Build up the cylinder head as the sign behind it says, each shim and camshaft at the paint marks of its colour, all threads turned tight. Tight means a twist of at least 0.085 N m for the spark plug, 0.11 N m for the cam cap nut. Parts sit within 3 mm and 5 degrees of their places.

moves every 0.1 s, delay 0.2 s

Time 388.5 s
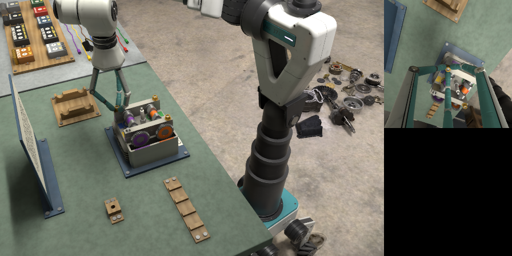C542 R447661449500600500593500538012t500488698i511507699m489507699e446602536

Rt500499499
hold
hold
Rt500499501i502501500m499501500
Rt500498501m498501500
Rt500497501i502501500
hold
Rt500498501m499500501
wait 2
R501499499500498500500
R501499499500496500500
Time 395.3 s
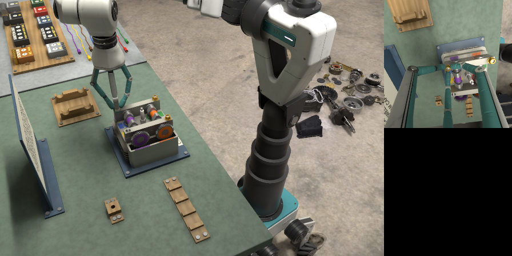C542 R447661448500600500596500473015t500486698i513507699m488507699e446601536

Rt500498500i502501500m498502500
Rt500498501m498502500
Rt500498501i501501500
Rm499500500
Rt500499500
hold
R502498500500498500500
R502498500500496500500
R502498500500493500500
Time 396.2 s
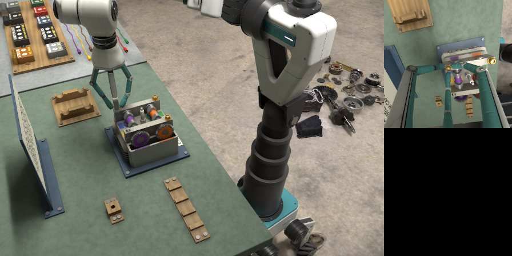C542 R447661449500600500596500473021t500483699i515508699m485508699e446601536

R501499500500492500500
R501499499500483500500
R501499499500468500500
R502499499500454500500e501499503
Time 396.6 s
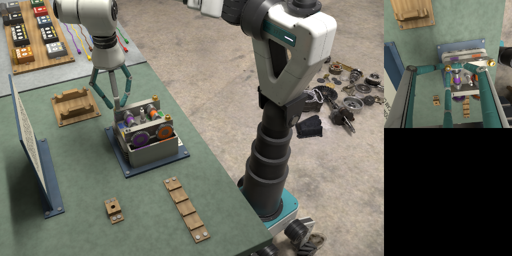C542 R447661449500600500598500480021t500483699i515508699m485508699e446601536

R502499500500446501500
R502498500500443501500
R502499500500443501500
R501499499500453500500
